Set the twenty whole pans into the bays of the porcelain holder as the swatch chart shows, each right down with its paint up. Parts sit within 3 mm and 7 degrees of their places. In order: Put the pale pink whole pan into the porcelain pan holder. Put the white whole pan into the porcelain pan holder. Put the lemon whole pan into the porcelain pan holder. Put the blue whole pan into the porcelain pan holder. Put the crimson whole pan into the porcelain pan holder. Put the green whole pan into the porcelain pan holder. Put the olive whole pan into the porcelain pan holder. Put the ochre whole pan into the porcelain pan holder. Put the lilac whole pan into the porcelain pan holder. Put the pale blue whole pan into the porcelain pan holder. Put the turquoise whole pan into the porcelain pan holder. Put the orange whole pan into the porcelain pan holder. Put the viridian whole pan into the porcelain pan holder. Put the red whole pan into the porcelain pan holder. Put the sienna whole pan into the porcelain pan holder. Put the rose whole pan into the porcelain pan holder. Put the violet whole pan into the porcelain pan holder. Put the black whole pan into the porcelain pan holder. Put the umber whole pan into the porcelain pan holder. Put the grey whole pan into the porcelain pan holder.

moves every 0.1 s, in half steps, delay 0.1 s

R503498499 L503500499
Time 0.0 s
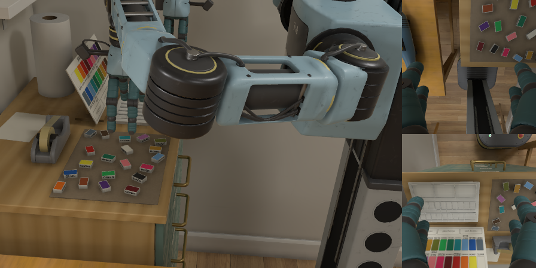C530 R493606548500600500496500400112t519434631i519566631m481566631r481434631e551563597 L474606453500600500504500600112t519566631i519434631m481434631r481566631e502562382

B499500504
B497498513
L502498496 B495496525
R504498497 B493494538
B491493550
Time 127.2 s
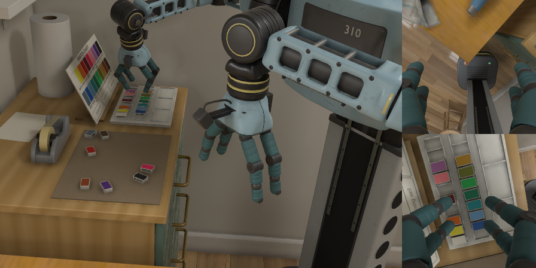C530 R466639559510595529594500467040t519472631i519528631m481529631r481471631e519575588 L524606407500600500441500581112t519566631i519434631m481434631r481566631e589562369

R467498392500546500500
R464506385500546500500
R461512382500548500500
R461518382498548499500
R461520382497546501500e417478406 Le500500500
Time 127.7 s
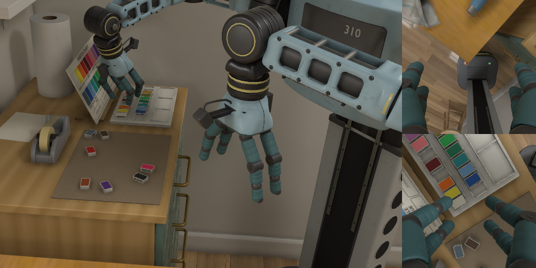C530 R458640536520595525578500438040t519472631i519528631m481529631r481471631e499570574 L524606407500600500441500581112t519566631i519434631m481434631r481566631e589562369

R461524382499546502500
R461524382499546502500
R462526389499544502500
R466526398497542501500
R473526420498536504500
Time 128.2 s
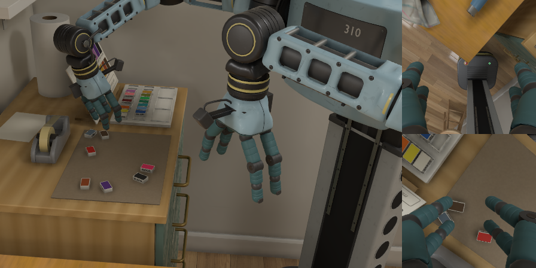C530 R450645512527595518555500416040t519472631i519528631m481529631r481471631e485568553 L524606407500600500441500581112t519566631i519434631m481434631r481566631e589562369

R482522445499528502500
R492516468499518502500
hold
R500502496
hold
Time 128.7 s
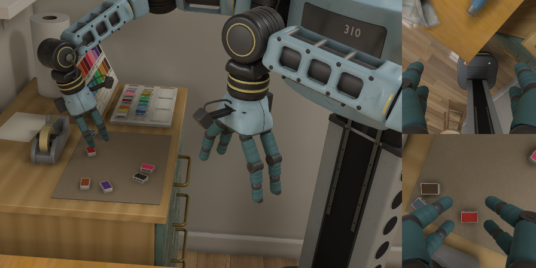C530 R447649502529595513541500409040t519472631i519528631m481529631r481471631e483570546 L524606407500600500441500581112t519566631i519434631m481434631r481566631e589562369

hold
hold
R506510501499498502500
R508520502
R510532503
R507534504
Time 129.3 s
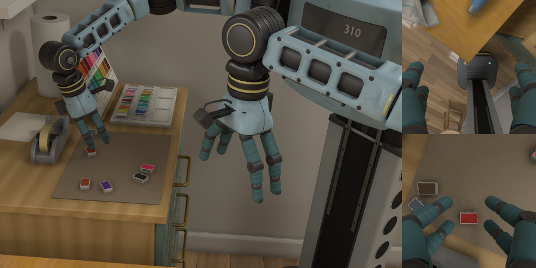C530 R448652502528595512541500409040t519472631i519528631m481529631r481471631e483571546 L524606407500600500441500581112t519566631i519434631m481434631r481566631e589562369

R505532503
R504522502
R504512500
R503504499
hold
